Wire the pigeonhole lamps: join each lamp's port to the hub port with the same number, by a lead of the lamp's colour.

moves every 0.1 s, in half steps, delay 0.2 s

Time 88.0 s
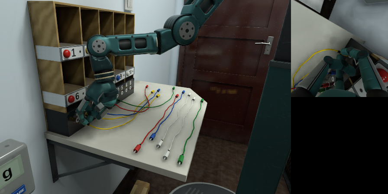C521 R457577391458590508417458536019t500529606i511506650m490506650e528503413

hold
R500500500
hold
R511500495503496501500
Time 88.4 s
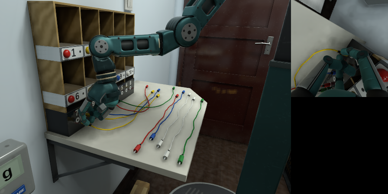C521 R458577391458590508417458536019t500529606i511506650m490506650e529504413

R525502492507488503500
R535508492510472508500
R537514499515450512500
R534518505513432513500
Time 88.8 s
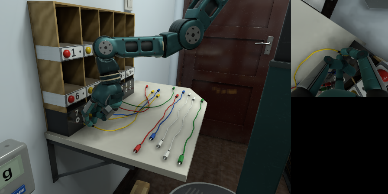C521 R462577389456589508415455529019t500529606i511506650m490506650e532506412

R525518510506426506500
R515520512501438502500
R506528506500462500500
R503528501502482499500
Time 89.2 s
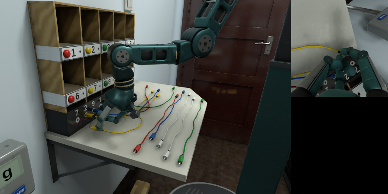C521 R468580390450586490416449484019t500529606i511506650m490506650e543512415

R500514500
hold
R503502501500500500500
R500502500
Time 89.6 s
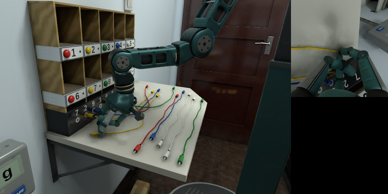C521 R468584390451586484419449473019t500529606i511506650m490506650e543512416

hold
hold
Ri510506499m489506498
Ri511506498
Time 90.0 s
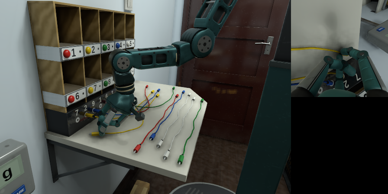C521 R469585390451586484419449472019t500529606i511506650m490506650e543512416

Rm489506498
Rt500500501i507504502m492504503
Ri500500503m499500504
Ri497498503m502499504
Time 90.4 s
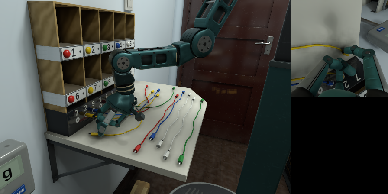C521 R469585390451586484419449472033t500529606i520512648m481511647e543512416

Ri496498502m503498503
Rm503498501
Ri498499501m502499501
Ri498499501
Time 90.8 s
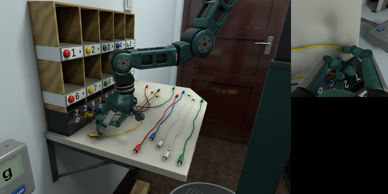C521 R469585390451586484419449473032t500529607i519511652m481511652e543512416

Ri497498501
hold
Ri497498500
Ri498499499
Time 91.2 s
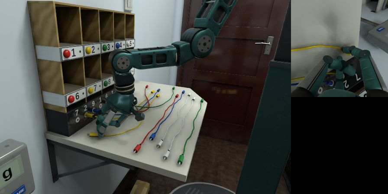C521 R469585390451586484419449473029t500529607i517510653m483510653e543512416

Ri500500498
Ri502501498
Ri504502498
R500496500501504502500i502501500
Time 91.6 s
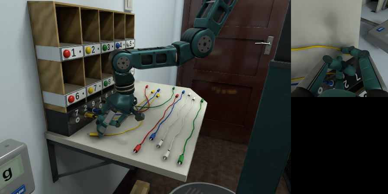C521 R469585390451586484419449473028t500529607i515509652m483510653e543512416

R500482496502516508500
R500470493503526512500i500500502
R497460495497522507500
R492462498494514501500
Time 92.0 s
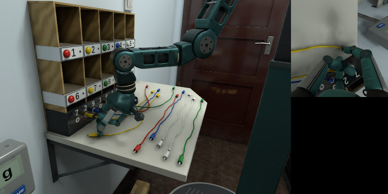C521 R468582390447584489419446478030t500529607i518510651m483510653e545513416

R493478500
hold
hold
hold
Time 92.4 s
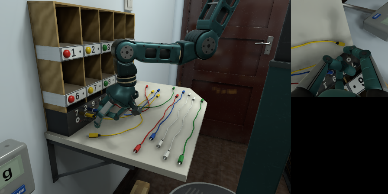C521 R467576390445583492418444487030t500529607i518510653m483510653e546514416

R491514489500502496500i499500500
R484530482501506490500
R486538485
R493538493500502496500
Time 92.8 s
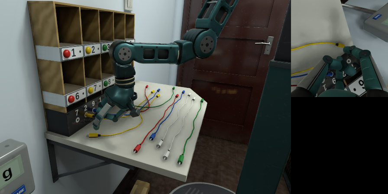C521 R466578388446584492417446488030t500529607i517510653m483510653e544513415

R499528498
R502516499
hold
hold
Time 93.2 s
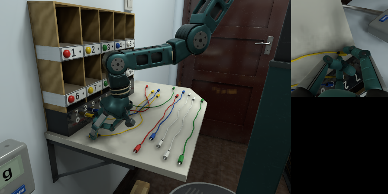C521 R465585387449586494415449490029t500529607i517510653m483510653e538509413

hold
R500500500
R501498502i500500499m501499499
Ri501500499m502499499
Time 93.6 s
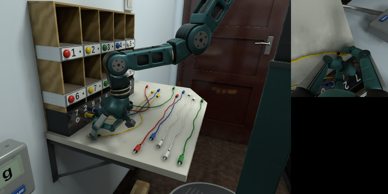C521 R465585387449586493415448490030t500529607i517510653m483510653e538509413

R500498500m501500500
R500498500i500500501
Ri500500501
Ri491495501m509495500
Ri478488487m522488487
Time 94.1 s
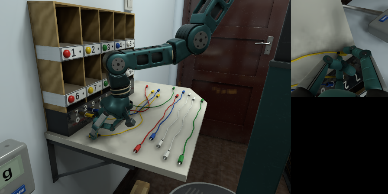C521 R465585387449586493415449490029t500529607i517510652m483510652e538509413

Ri478487486m522488486
Ri479488485m521488485
Ri479488485m521488485
hold
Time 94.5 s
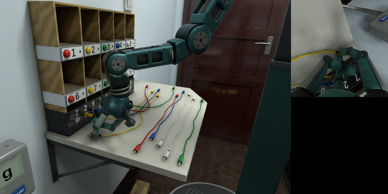C521 R465585387449586493415449490019t500529607i511506651m490506651e538509413

hold
hold
Rt500500499
hold
hold
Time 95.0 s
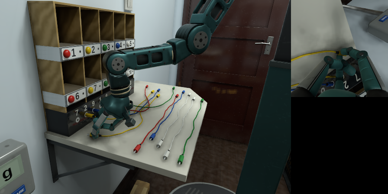C521 R465585387449586493415449490019t500529607i511506651m490506651e538509413

R500498500
R500494500
R500480500
R498466501503502501500
R492466502513520499500
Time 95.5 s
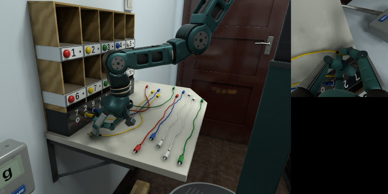C521 R465584387449586493415449490019t500529606i511506651m490506651e538509413

R485472502520540497500
R477474505510554494500
R473478510498556492500
R478484514487544494500
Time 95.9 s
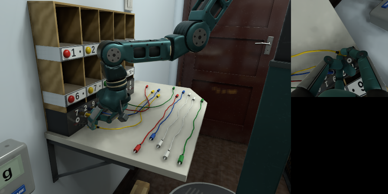C521 R463577388451586511413450502019t500529606i511506651m490506651e536507410

R488492512483528499500
R494496506488514500500
R498498501496504500500
hold
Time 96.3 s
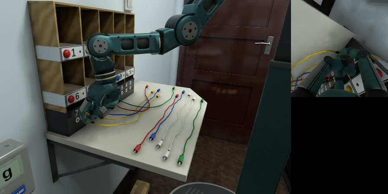C521 R459574390458589517416455531019t500529606i511506651m490506651e529503409

hold
hold
R501500502
hold
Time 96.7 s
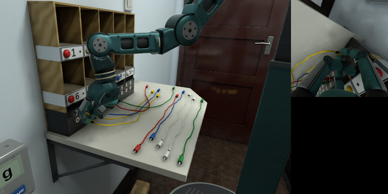C521 R459574390458589517417455532019t500529606i511506651m490506651e529503410

hold
hold
hold
hold
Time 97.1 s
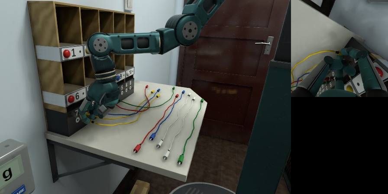C521 R459574390458589516417455532019t500529606i511506651m490506651e529503410

hold
R487508506501500502500
R477516512502498503500
R477514512
R481504507
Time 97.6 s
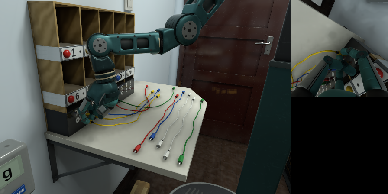C521 R458575391458589517417454532019t500529606i511506651m490506651e528502410

R484498505
R487498506
R489498505
R492498502499500503500
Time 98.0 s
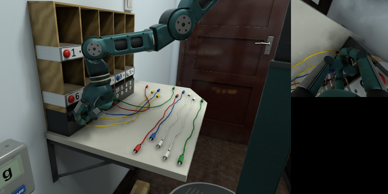C521 R454577392457589517417454531019t500529606i511506651m490506651e523498409

R492498502
hold
hold
R490496504
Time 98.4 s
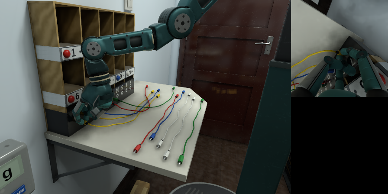C521 R453577393457589517417454531019t500529606i511506651m490506651e523498409

R489496505
R486494504
R484494505
hold
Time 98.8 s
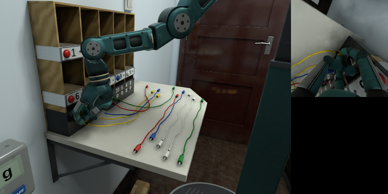C521 R453577393457589516417454531019t500529606i511506651m490506651e522498409

R489498505
hold
hold
R487496506
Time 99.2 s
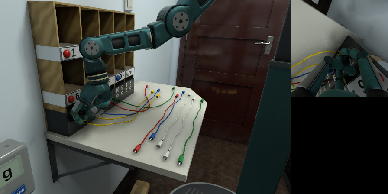C521 R452576393457589516417454531019t500529606i511506651m490506651e521497409

R481494507
R481496507
R482498509
R484498508
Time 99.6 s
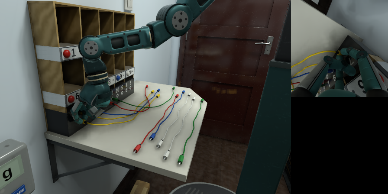C521 R452576393457589516417454531019t500529606i511506651m490506650e520496409

R485498507
R493498504
R500500500t500500499
R503500501
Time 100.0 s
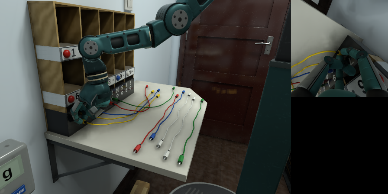C521 R452576393457589516417454531019t500529606i511506651m490506650e520496409

R502500499
hold
hold
R501500502t500500502i510506500m489506499
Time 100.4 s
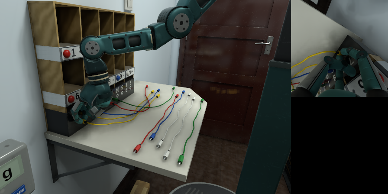C521 R452576393456588516417453531019t500529605i511506651m490506651e522498410

Ri510506498
Rt500500501i511506498m489506498
Ri508505500m492505501
Ri501500502m499500502
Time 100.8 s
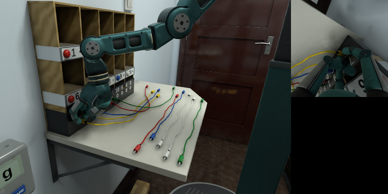C521 R452576393456588517417453531029t500529607i517510649m483510649e522498410

Rt500500499i497498503m502499503
Ri495497503m504498503
hold
Rt500500501
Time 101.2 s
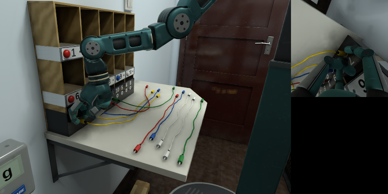C521 R452576393456588517417453531034t500529606i520512651m480511651e522498410

hold
hold
R516480492500498500500
R536460485500494500500
R564458475498470501500
